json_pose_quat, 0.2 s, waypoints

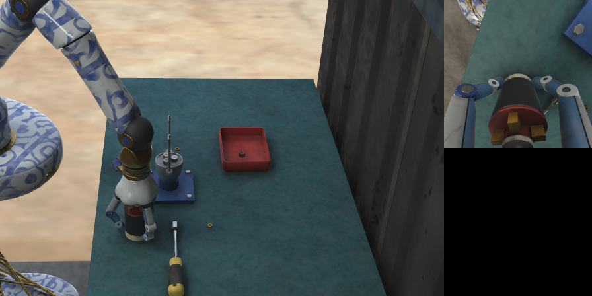R 503 -54 26, 0 0 -100, 90 43 0, 51, tips 0 -33 146, 29 17 146, -30 17 146. Base. Camera 1089 -1169 1113, -28 77 -57, 93 36 4
{"arm": {"position": [0.503, -0.054, 0.026], "rotation": [0.001, 0.533, 0.846, 0.001], "gripper": 0.051, "thumb": [0.000, -0.033, 0.146], "index": [0.029, 0.017, 0.146], "middle": [-0.030, 0.017, 0.146]}, "base": [0.000, 0.000, 0.000]}

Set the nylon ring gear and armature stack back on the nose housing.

{"arm": {"position": [0.502, -0.054, 0.030], "gripper": 0.036, "thumb": [0.000, -0.020, 0.142], "index": [0.014, 0.008, 0.140], "middle": [-0.014, 0.008, 0.140]}}
